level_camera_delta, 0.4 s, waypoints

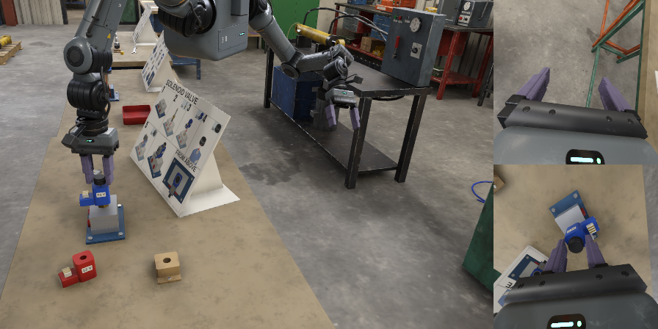R -334 481 846, 0 100 0, -100 0 2, 37. L 363 490 1306, 12 73 -67, -91 -19 -37, 94. Base. Camera 619, 2 45 89, 100 -5 0

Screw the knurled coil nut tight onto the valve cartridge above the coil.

R500500500500400500500 L500500500 B500500500
